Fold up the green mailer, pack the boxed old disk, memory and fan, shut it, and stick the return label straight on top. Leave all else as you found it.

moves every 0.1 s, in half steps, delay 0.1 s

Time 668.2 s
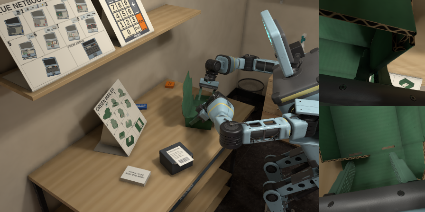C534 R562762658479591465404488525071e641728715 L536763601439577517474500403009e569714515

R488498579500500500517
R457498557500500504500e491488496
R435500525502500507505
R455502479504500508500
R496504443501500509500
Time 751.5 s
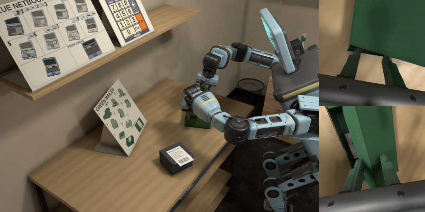C534 R554735625477597506405477521032e610694684 L539754600508594533597501475040e575710517

R513534499509500533500
R513536499509500533500
R513538499508500535500
R511540500509500533500
R508540501509500533500
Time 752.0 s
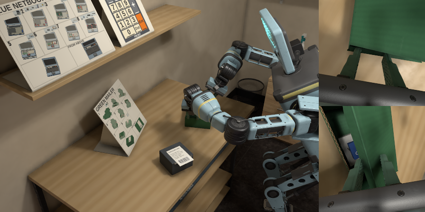C534 R559743624448584513418446518032e612696690 L539754600508594533597501475040e575710517

R506538500508500529506
R506528500500500504500
R509518499495500479509
R511510500493500467500e500500500
R511510498493500463506e499498497
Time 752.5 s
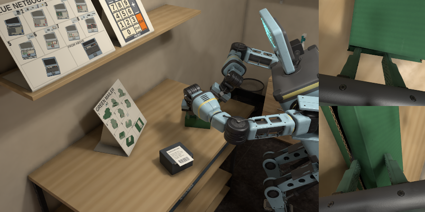C534 R561749624448585514417447518046e612698690 L539754600508594533597501475040e575710517

R512510496491500462500
R515512495490500464506 L500512496
R515516495492500465500 L499486480e503486486
R514520497492500465500 L500458461e509472469
R512530496491500467500 L501434451
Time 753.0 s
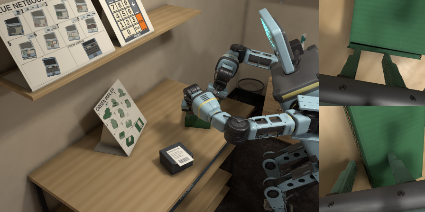C534 R565752623479598506405478522059e611701689 L538750596508594533597500475040e576707514

R512538496492500469500 L502434454
R507528498497500480500 L500462472
R503514499 L499484491
hold
R503516499499498497500
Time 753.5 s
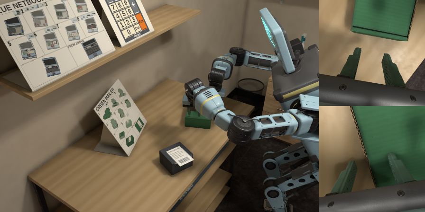C534 R566755623492600503403491523059e610704687 L539740590508594533597500476040e577704509

hold
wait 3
L497502501
L496504500
hold
hold
